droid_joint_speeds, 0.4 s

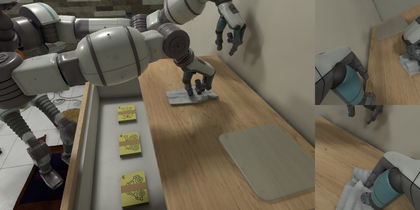R joints 131 0 -83 54 89 -61 10, 913 273 971, -6 7 -100, 70 72 1, 4, tips 22 41 153, 24 75 155, 9 54 89. L joints 120 44 -40 59 69 -89 -15, 938 480 1079, 1 0 -100, -93 35 0, 22, tips 21 -28 153, 22 -88 155, 9 -54 93. Torso joints 274. Camera 1126 -306 1377, -44 65 -62, 83 56 1

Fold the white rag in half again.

[0.00, 0.02, 0.00, 0.04, -0.01, 0.00, 0.02, 0.88, -0.001, -0.008, -0.001, -0.002, 0.008, 0.000, 0.000, 0.001, 0.006, 0.00, 0.00, 0.00, 0.00, 0.00, 0.00, 0.00, 0.81, 0.000, 0.000, 0.000, 0.000, 0.000, 0.000, 0.000, 0.000, 0.000, 0.000]
